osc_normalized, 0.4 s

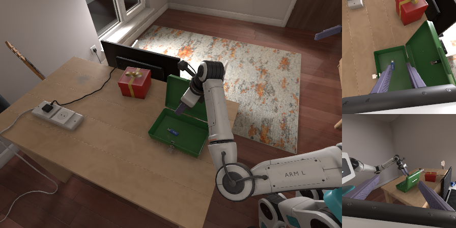R 441 -90 375, -1 100 -7, 96 -1 -29, 128. L 513 490 174, 37 18 -91, 60 -80 8, 48. Camera 39 701 766, 60 -21 -77, -36 -93 -3

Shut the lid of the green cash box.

[0.000, 0.000, 0.000, 0.000, 0.000, 0.000, -1.00, 0.045, -0.376, 0.444, -0.154, -0.060, 0.111, 0.25]
